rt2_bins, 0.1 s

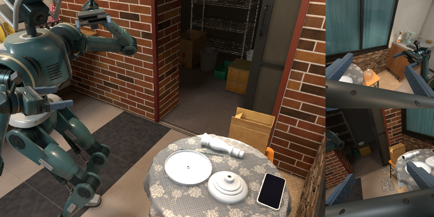R 292 -299 1138, 58 77 -25, 80 -60 -1, 110. L 307 2 1284, 44 -89 -12, -90 -43 -8, 110. Base. Camera 757 -966 1562, -15 83 -54, 98 18 -1

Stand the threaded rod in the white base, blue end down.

0 128 128 128 128 128 128 0 128 128 128 128 128 128 0 146 128 127
